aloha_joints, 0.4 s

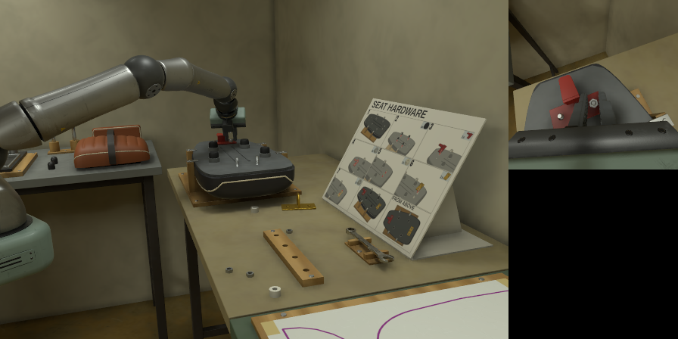R joints 15 68 45 49 -20 39 -35, 853 123 121, 49 43 -76, 66 -75 0, 16. Torso joints 508. Base. Camera -273 -1050 418, 70 67 -25, 68 -73 -4
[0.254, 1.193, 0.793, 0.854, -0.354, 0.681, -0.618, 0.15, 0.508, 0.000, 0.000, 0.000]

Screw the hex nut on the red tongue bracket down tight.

[0.249, 1.187, 0.780, 0.861, -0.352, 0.671, -0.597, 0.00, 0.508, 0.000, 0.000, 0.000]
